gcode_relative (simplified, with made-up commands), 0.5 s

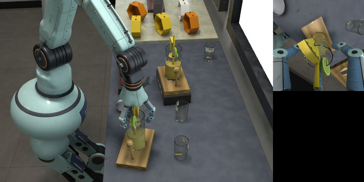R 294 -296 157, 0 1 -100, 34 -94 -1, 80, tips 0 -48 146, 41 24 146, -41 24 146. Base. Camera 306 -1176 997, 0 78 -63, 100 -3 -4

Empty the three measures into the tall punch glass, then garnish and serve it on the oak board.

G91 G1 X0.4 Y-0.2 Z24.4 A0.0 B0.0 C0.0 S93.8
M100 (thumb) 0.0 -6.1 0.0
M100 (index) 4.8 2.9 0.0
M100 (middle) -4.7 2.3 0.0
